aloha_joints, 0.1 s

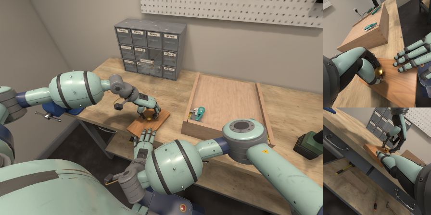R joints 65 -13 -119 107 -166 103 -62, 313 173 -21, 25 6 -97, 95 20 25, 30, tips 56 104 74, 27 144 96, 5 154 102, -17 145 97. L joints 52 64 -68 116 78 -50 -15, 463 209 48, 0 2 -100, -48 88 1, 35, tips 15 -22 124, 23 -71 125, 6 -71 125, -10 -41 65. Torso joints 469. Camera 123 25 533, 63 22 -74, 33 -94 0
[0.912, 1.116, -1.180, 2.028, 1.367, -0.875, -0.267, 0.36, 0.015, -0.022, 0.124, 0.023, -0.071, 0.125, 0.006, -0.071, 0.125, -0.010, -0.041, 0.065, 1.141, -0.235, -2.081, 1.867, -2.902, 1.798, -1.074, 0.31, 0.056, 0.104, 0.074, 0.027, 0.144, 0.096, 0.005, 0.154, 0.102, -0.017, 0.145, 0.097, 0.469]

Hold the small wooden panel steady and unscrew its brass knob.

[0.950, 1.053, -1.173, 1.899, 1.651, -1.012, -0.753, 0.36, 0.015, -0.021, 0.124, 0.023, -0.071, 0.125, 0.005, -0.072, 0.125, -0.010, -0.041, 0.066, 1.137, -0.221, -2.065, 1.860, -2.869, 1.760, -1.093, 0.15, 0.056, 0.104, 0.074, 0.027, 0.144, 0.096, 0.006, 0.131, 0.121, -0.017, 0.144, 0.097, 0.469]
